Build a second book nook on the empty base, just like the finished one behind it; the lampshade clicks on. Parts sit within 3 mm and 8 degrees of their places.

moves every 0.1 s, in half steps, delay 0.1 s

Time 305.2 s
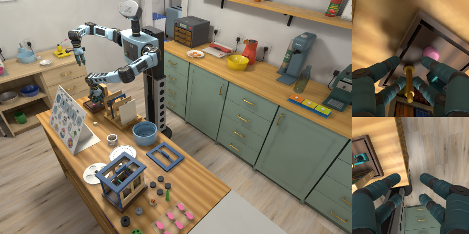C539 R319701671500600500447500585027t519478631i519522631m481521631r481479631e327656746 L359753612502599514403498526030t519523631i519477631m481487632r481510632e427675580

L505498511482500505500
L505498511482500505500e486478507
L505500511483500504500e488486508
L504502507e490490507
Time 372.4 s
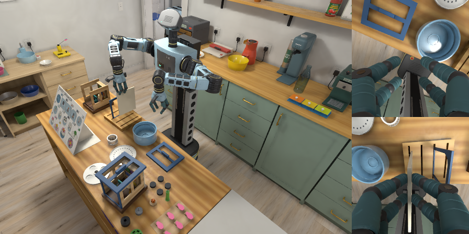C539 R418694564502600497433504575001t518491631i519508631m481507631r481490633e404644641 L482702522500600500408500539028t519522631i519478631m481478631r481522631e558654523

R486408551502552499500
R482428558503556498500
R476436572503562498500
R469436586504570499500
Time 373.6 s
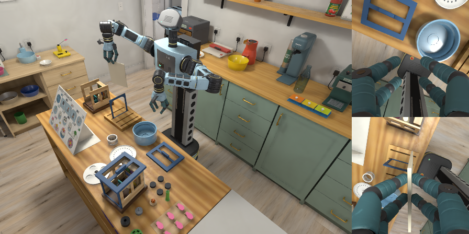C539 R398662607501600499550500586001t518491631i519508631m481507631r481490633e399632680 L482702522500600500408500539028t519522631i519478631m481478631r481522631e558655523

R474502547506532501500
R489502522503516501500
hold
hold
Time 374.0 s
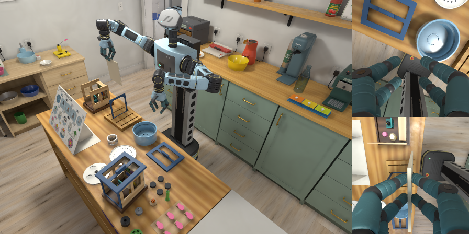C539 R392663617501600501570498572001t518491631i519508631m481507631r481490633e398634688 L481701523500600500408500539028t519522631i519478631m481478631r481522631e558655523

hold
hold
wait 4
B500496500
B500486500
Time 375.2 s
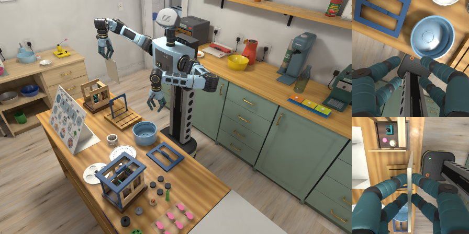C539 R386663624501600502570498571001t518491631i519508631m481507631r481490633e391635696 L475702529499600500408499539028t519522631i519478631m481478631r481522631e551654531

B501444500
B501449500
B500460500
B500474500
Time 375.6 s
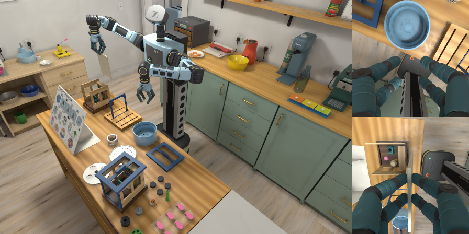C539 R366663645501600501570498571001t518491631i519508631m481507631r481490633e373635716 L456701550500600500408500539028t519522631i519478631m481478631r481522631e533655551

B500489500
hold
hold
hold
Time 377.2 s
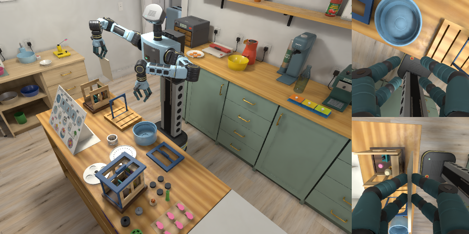C539 R369678652501600501570499571001t518491631i519508631m481507631r481490633e370641725 L454701552500600500408500539028t519522631i519478631m481478631r481522631e531655553

R500640493e489538502
R486632483e488532489
R476618475e486526476
R473592475
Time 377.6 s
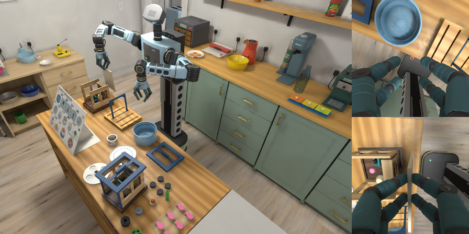C539 R369701651501600502570498571001t518491631i519508631m481507631r481490633e368648726 L454701552500600500408500539028t519522631i519478631m481478631r481522631e531655553

R474564476
R483534482
hold
hold
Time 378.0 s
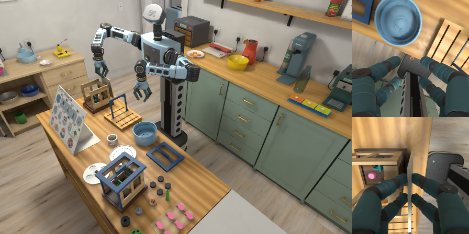C539 R365714647502600502570497571001t518491631i519508631m481507631r481490633e366651722 L454702552500600500408500539028t519522631i519478631m481478631r481522631e531655553

hold
hold
hold
hold
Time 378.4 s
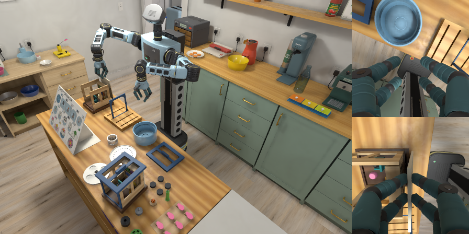C539 R365715646501600502570498571001t518491631i519508631m481507631r481490633e366651721 L454701552500600500408500539028t519522631i519478631m481478631r481522631e531655553

hold
hold
hold
R499498498497500502500
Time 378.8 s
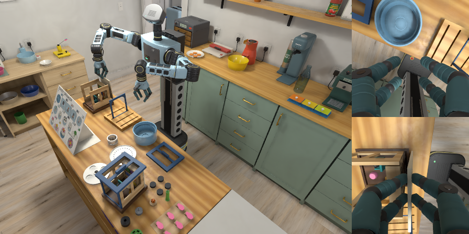C539 R365715646501600501570498571001t518491631i519508631m481507631r481490633e366651722 L454701552500600500408500539028t519522631i519478631m481478631r481522631e531655553

R495498496493498505500
R492500496489498505500
R493504497489498505500
R496504498491500504500
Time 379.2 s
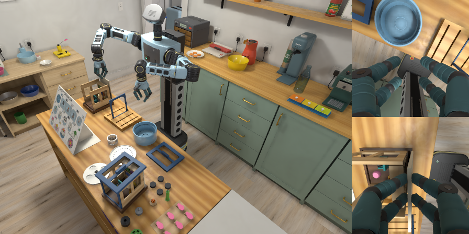C539 R363715645499600498570502572001t518491631i519508631m481507631r481490633e366652722 L454702552500600500408500539028t519522631i519478631m481478631r481522631e531655553

hold
hold
hold
R500502500
R498504501
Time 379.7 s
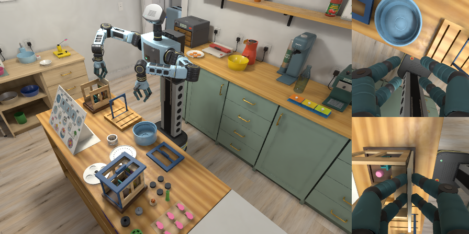C539 R363715645498600495570506571001t518491631i519508631m481507631r481490633e366652724 L454702552500600500408500539028t519522631i519478631m481478631r481522631e531655553

R498504501
R500504500
hold
hold
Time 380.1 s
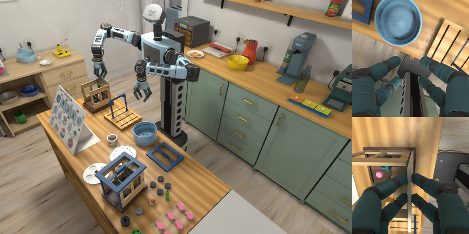C539 R362716645498600495570505571001t518491631i519508631m481507631r481490633e366653724 L454701552500600500408500539028t519522631i519478631m481478631r481522631e531655553

hold
R501500502
R499502503
hold
R501502502
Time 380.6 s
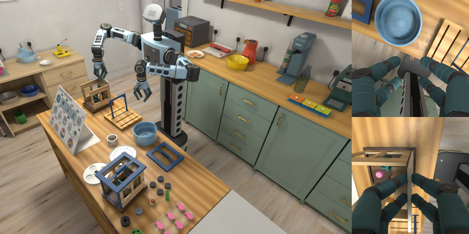C539 R362717644498600495570505571001t518491631i519508631m481507631r481490633e366653723 L454701552500600500408500539028t519522631i519478631m481478631r481522631e531655553

R501504502
hold
R501506502
R501506502
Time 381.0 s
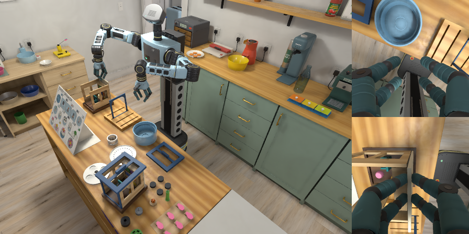C539 R362718644498600495570505571001t518491631i519508631m481507631r481490633e366653723 L454701552500600500408500539028t519522631i519478631m481478631r481522631e531655553

hold
hold
hold
hold
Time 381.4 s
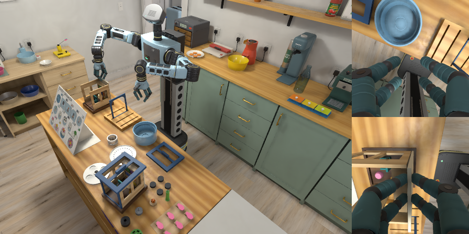C539 R362719644498600495570505571001t518491631i519508631m481507631r481490633e366653723 L454701552500600500408500539028t519522631i519478631m481478631r481522631e531655553

R501504502
R501510502
R501514502
R501516502
R502516503
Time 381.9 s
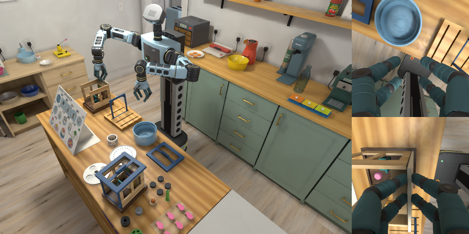C539 R362720644498600495570505571001t518491631i519508631m481507631r481490633e366654723 L454701552500600500408500539028t519522631i519478631m481478631r481522631e531655553

R504514502
R504510502
R501506502
R501504502
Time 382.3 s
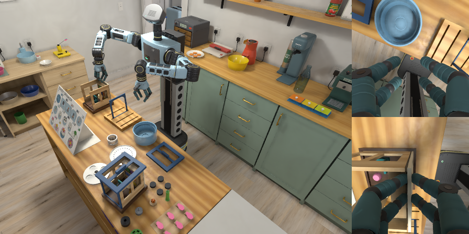C539 R362723644498600495570505571001t518491631i519508631m481507631r481490633e366655723 L454701552500600500408500539028t519522631i519478631m481478631r481522631e531655553

hold
Rt501502500i500498499m500499499r500503498
Rt501503499i500497497m500498498
Rt501505499m500497497r500502498
Rt501507498i500495497m500495497r500503498
Rt500503499i500497499m500497499r500502499
Rt500499500i500500501m500500501r500500501
Rt499497500i500502501m500502501r500497501
Rt500495500i500504500m500504500r500495500
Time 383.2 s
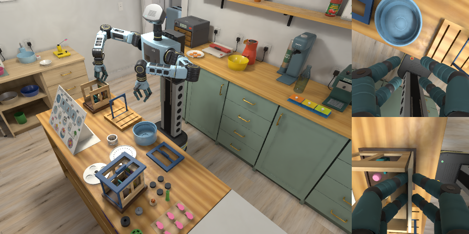C539 R362723644498600495570506571004t519489632i519510631m481510631r481489633e366655723 L454702552500600500408500539028t519522631i519478631m481478631r481522631e531655553

Rt500489499i500510500m500511500r500489499
R501498502t500489499i500512500m500512500r500489499
R501492502i500509500r500492499
R501486502t500497500r500497499
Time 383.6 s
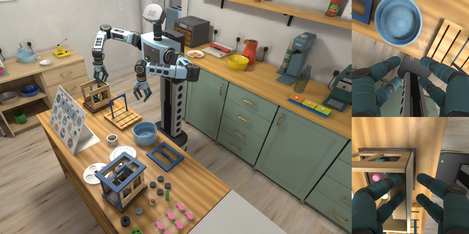C539 R362723644498600495570505571023t519479631i519519631m481519631r481479632e366655723 L454702552500600500408500539028t519522631i519478631m481478631r481522631e531655553

R501472502m500502500
R501458502
R503456501
R503470501
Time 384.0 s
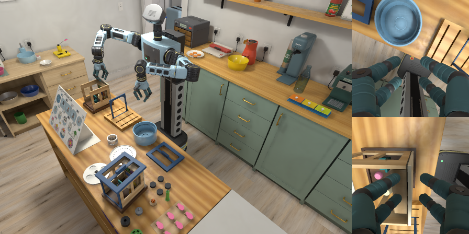C539 R362717644497600494570506571028t519478631i519522631m481522631r481478631e366653724 L454701552500600500408500539028t519522631i519478631m481478631r481522631e531655553

hold
hold
hold
R501498502
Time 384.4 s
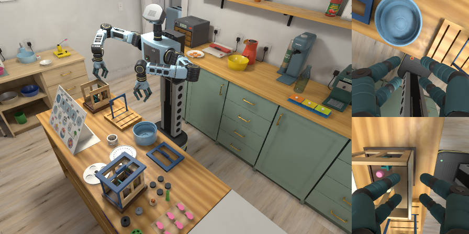C539 R362716644498600495570506571028t519478631i519522631m481522631r481478631e366653724 L454701552500600500408500539028t519522631i519478631m481478631r481522631e531655553

R503496501501498502500
R514488485501486502500
R529478468501470502500
R550468439503448501500e493472432
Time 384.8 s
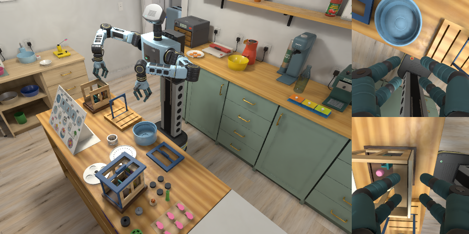C539 R363715643497600495567506574028t519478631i519522631m481522631r481478631e366653723 L454701552500600500408500539028t519522631i519478631m481478631r481522631e531655553

R566462416503432501500e494466407
R570468404503426501500
R564476405503428501500
R551488419502438499500
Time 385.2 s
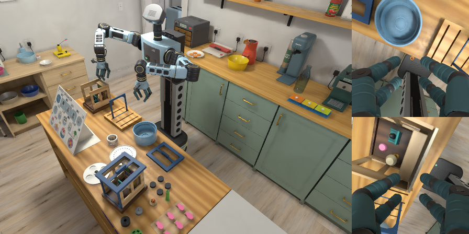C539 R373709630498600496536504593028t519478631i519522631m481522631r481478631e365648710 L454702552500600500408500539028t519522631i519478631m481478631r481522631e531654553

R541494433500450500500
R534500443499458498500
R532502447500460500500
R530504445500460500500
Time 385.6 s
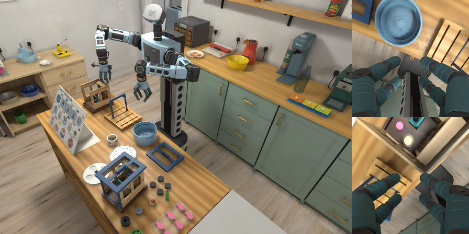C539 R380709618500600497506503600028t519478631i519522631m481522631r481478631e366647696 L454702552500600500408500539028t519522631i519478631m481478631r481522631e531655553

R531506440500458500500
R535508430500452500500
R540512420500444500500
R541514419499442498500
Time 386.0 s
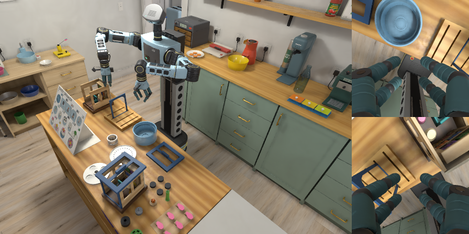C539 R385710607500600498481502598028t519478631i519522631m481522631r481478631e369648685 L454702552500600500408500539028t519522631i519478631m481478631r481522631e531655553

R542516416497442499500
R546520411497438499500
R548524404497432499500
R545522413497438499500
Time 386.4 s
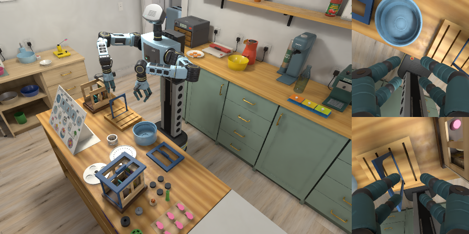C539 R392713592501600499449502586028t519478631i519522631m481522631r481478631e375651670 L454702552500600500408500539028t519522631i519478631m481478631r481522631e531655553

R536518432497452499500
R521510459498470501500
hold
hold
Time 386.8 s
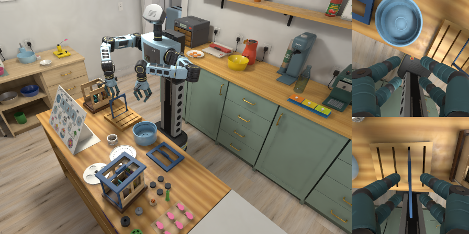C539 R398716581502600499428502569028t519478631i519522631m481522631r481478631e384655658 L454702552500600500408500539028t519522631i519478631m481478631r481522631e531654553

hold
hold
hold
hold
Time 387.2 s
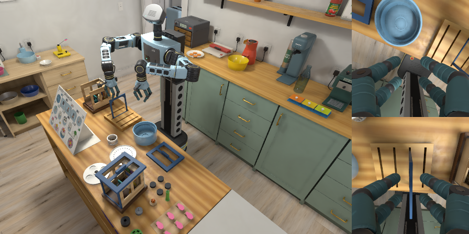C539 R398716580502600499427502568028t519478631i519522631m481522631r481478631e385656657 L454702552500600500408500539028t519522631i519478631m481478631r481522631e531654553

hold
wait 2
R499514506499502498500
R500526507496502498500
R500538507
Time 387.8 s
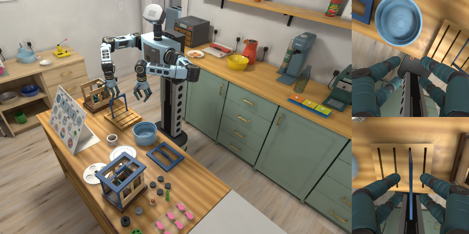C539 R398717581502600499427502569028t519478631i519522631m481522631r481478631e384656657 L454702552500600500408500539028t519522631i519478631m481478631r481522631e531654553

R501538504
R501532504
R501524502
hold
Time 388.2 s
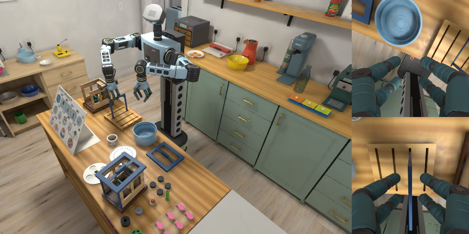C539 R398723581503600497428504569028t519478631i519522631m481522631r481478631e383659658 L454702552500600500408500539028t519522631i519478631m481478631r481522631e531654553

R499508503
hold
hold
R501498504
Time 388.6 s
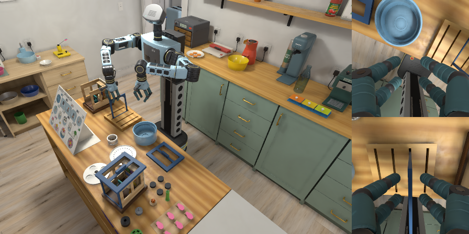C539 R398724581503600497428504569028t519478631i519522631m481522631r481478631e383660658 L454702552500600500408500539028t519522631i519478631m481478631r481522631e531655553

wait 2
Rt500513500i500493500m500493500r500506501
hold
Rt500512499i500493500m500492500r500506501
Rt500505500i500492500m500492500r500508500
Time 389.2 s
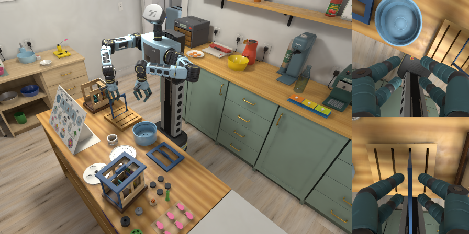C539 R398724581503600497428504569015t519487632i519518631m481518631r481481632e383660658 L454702552500600500408500539028t519522631i519478631m481478631r481522631e531654553

Ri500492499m500491499r500509499
Ri500492499m500492499
hold
Rt499503499i500492499m500491498
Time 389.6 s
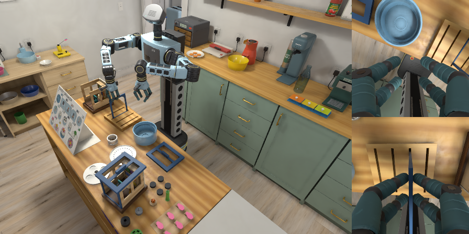C539 R398724581503600497428504569003t519491632i519510631m481510631r481490631e383660658 L454702552500600500408500539028t519522631i519478631m481478631r481522631e531654553

Rt499504498i500490497m500489496r500504499
Rt499506497i500489497m500487495r500506499
Rt499508496i500488495m500488494r500509498
Rt500510495i500488494r500511497
Rt500511495i500490495m500490495r500512496
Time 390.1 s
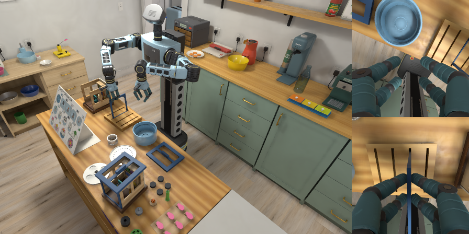C539 R398724581503600497428504569001t518490631i519507631m481507631r481490633e383660658 L454702552500600500408500539028t519522631i519478631m481478631r481522631e531654553

hold
R499490503 L505506494500496500500t500504500i500496500m500496500r500504500
R499472503 L516518477500488500500
R500452500 L529536451500478500500
R501434502 L543554425500466500500m500498500
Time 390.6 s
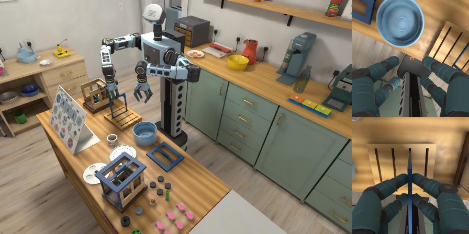C539 R398722581503600497428504569001t518491631i519508631m481508631r481490632e383659658 L455703550500600500407500536034t519526631i519475631m481475631r481525631e531655553

R498414501e509456499 L554568405500456500500
R491388501500504500500 L562578392497448499500
R477380501502512499500 L565582390497440499500
R459388504502522499500 L566584387497434499500
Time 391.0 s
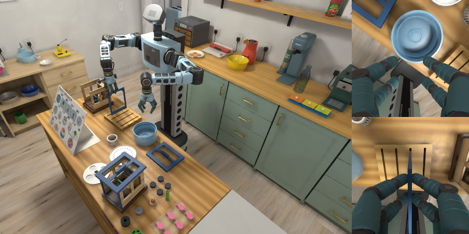C539 R397707580502600497428504570001t518491631i519508631m481508631r481490632e384652658 L464715534500600501401499511036t519526631i519474631m481474631r481526631e537660555

R434422506503536498500 L569584388497428499500
R404464508504554499500 L569584385497426499500
R380500509506572498500 L570582387497426499500
R369524514507586500500 L570582387497430499500e477512487
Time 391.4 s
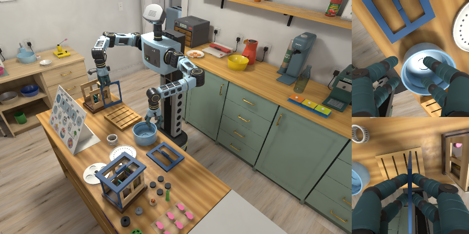C539 R385695581503600498446503584001t518491631i519508631m481508631r481490632e385647659 L475729515500600501404500472036t519526631i519474631m481474631r481526631e539663556

R369532522507594500500 L572580390497436499500e464512483
R376532531507598503500 L570576394497444499500e452512482
R381528542507598503500 L564566405497454499500
R386526554507598503500 L550552425496466501500
